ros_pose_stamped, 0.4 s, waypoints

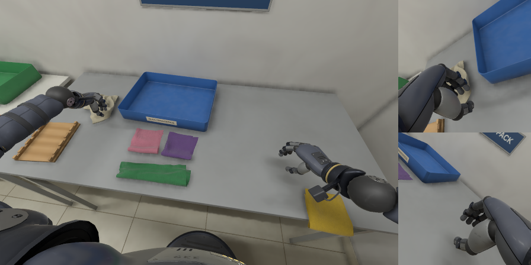R 432 -234 150, 28 21 -94, 87 35 34, 36, tips 15 22 125, 21 72 125, 4 72 125, -13 73 122, -28 75 109. L 575 550 112, 9 2 -100, -96 -26 -9, 21, tips 15 -29 124, 21 -65 125, 4 -65 125, -13 -66 122, -27 -68 110. Base. Head 10 52. Camera 124 13 643, 60 11 -79, 17 -98 0
right_pose: {position: {x: 0.4320, y: -0.2344, z: 0.1496}, orientation: {x: 0.545, y: 0.820, z: 0.165, w: 0.060}}
right_gripper: {position: 0.0355}
right_thumb: {thumb_x: 0.0150, thumb_y: 0.0216, thumb_z: 0.1246}
right_index: {index_x: 0.0213, index_y: 0.0720, index_z: 0.1253}
right_middle: {middle_x: 0.0039, middle_y: 0.0723, middle_z: 0.1252}
right_ring: {ring_x: -0.0126, ring_y: 0.0728, ring_z: 0.1219}
right_little: {little_x: -0.0277, little_y: 0.0750, little_z: 0.1092}
left_pose: {position: {x: 0.5752, y: 0.5501, z: 0.1119}, orientation: {x: -0.794, y: 0.606, z: -0.030, w: 0.034}}
left_gripper: {position: 0.0213}
left_thumb: {thumb_x: 0.0151, thumb_y: -0.0287, thumb_z: 0.1241}
left_index: {index_x: 0.0213, index_y: -0.0650, index_z: 0.1253}
left_middle: {middle_x: 0.0041, middle_y: -0.0651, middle_z: 0.1249}
left_ring: {ring_x: -0.0125, ring_y: -0.0657, ring_z: 0.1219}
left_little: {little_x: -0.0272, little_y: -0.0678, little_z: 0.1095}
base: {forward: 0.0000, left: 0.0000, turn_left: 0.000}
head: {pan: 0.175, tilt: 0.909}

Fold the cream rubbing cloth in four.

right_pose: {position: {x: 0.4321, y: -0.2344, z: 0.1495}, orientation: {x: 0.545, y: 0.820, z: 0.165, w: 0.060}}
right_gripper: {position: 0.0354}
right_thumb: {thumb_x: 0.0151, thumb_y: 0.0219, thumb_z: 0.1239}
right_index: {index_x: 0.0212, index_y: 0.0721, index_z: 0.1252}
right_middle: {middle_x: 0.0041, middle_y: 0.0717, middle_z: 0.1251}
right_ring: {ring_x: -0.0126, ring_y: 0.0732, ring_z: 0.1220}
right_little: {little_x: -0.0276, little_y: 0.0756, little_z: 0.1092}
left_pose: {position: {x: 0.5985, y: 0.6165, z: 0.0910}, orientation: {x: -0.830, y: 0.557, z: -0.014, w: 0.024}}
left_gripper: {position: 0.0199}
left_thumb: {thumb_x: 0.0152, thumb_y: -0.0308, thumb_z: 0.1236}
left_index: {index_x: 0.0210, index_y: -0.0636, index_z: 0.1248}
left_middle: {middle_x: 0.0041, middle_y: -0.0648, middle_z: 0.1250}
left_ring: {ring_x: -0.0126, ring_y: -0.0652, ring_z: 0.1219}
left_little: {little_x: -0.0272, little_y: -0.0673, little_z: 0.1095}
head: {pan: 0.177, tilt: 0.909}
